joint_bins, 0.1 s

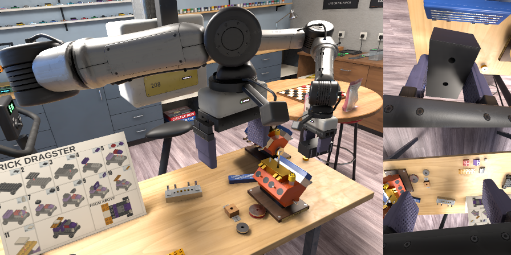R joints 100 28 -89 79 -82 97 -128, 603 -148 432, 0 0 -100, 0 -100 0, 94. L joints 92 60 -114 113 82 -69 -48, 456 314 206, 0 0 -100, -98 22 0, 49. Torso joints 574. Base. Camera 889 -380 645, -79 43 -43, 51 85 -8

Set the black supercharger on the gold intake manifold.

128 128 128 128 128 128 128 255 131 125 131 136 131 123 108 107 128 128 128 128
